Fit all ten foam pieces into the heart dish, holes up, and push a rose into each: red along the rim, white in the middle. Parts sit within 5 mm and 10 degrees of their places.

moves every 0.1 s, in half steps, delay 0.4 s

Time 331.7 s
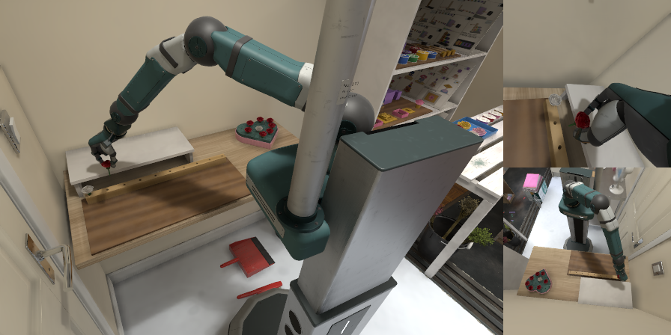C538 R386645440500600500406500535017t515524624i515570625m506544569e479536410

R599500603500524500500
R599502603500524500500
R599500603501524498500
R601500604501524498500
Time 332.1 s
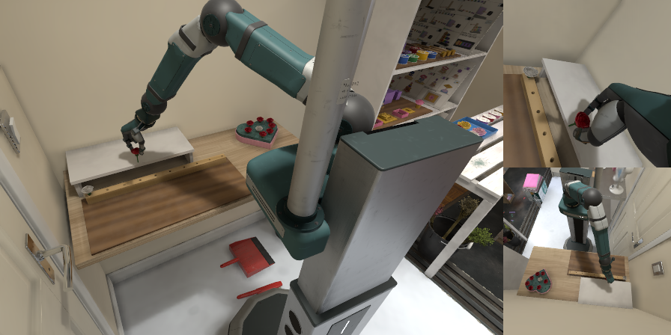C538 R406644459500600500412500548017t515525624i515570625m506543569e487528419

R601500604500524500500
R599500603500524500500
R599498603500524500500
R600498601500524500500
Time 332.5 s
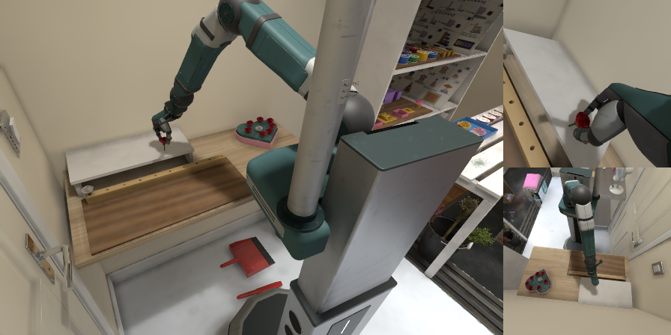C538 R426644479500600500422500563017t515525624i515570625m506543569e495524429

R600500601500524500500
R602500602500524500500
R602500602500524500500
R602500602500524500500
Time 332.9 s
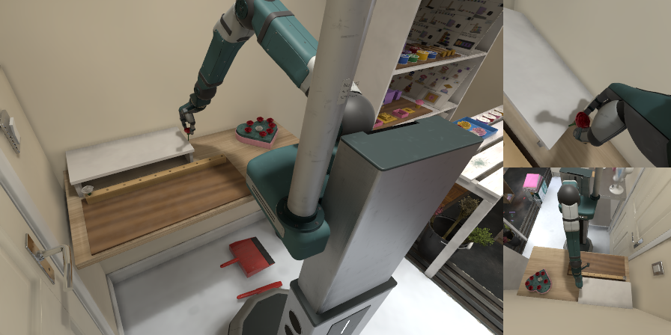C538 R446644500500600500434500575017t515525624i515570625m506543569e505524438

R601500604500522500500
R600500601501522498500
R599500599500520500500
R594502593502520501500
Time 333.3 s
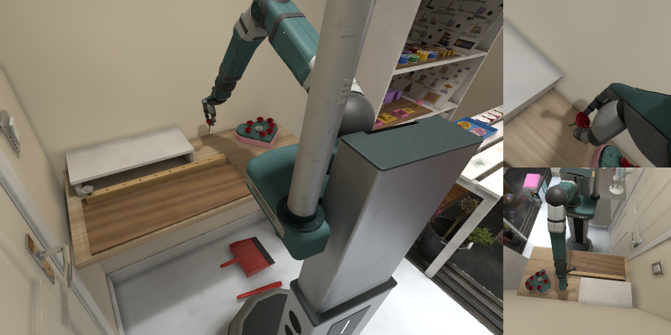C538 R466644519500600500448500586016t515525624i515570625m506543569e515526447

R579514576502516501500
R552532548
R526544523501504498500
R510542509
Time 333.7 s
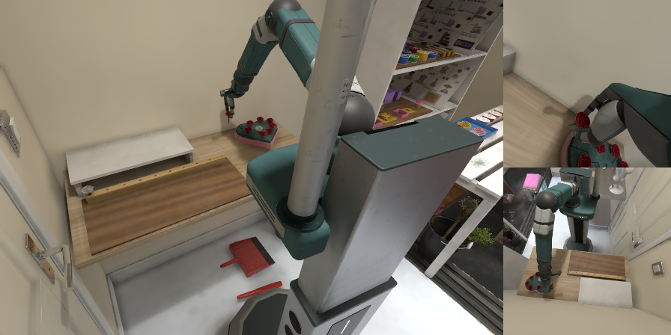C538 R486644540500600499463501593016t515525624i515569625m506543569e524532455

R504530501
R503514499502500501500
hold
hold
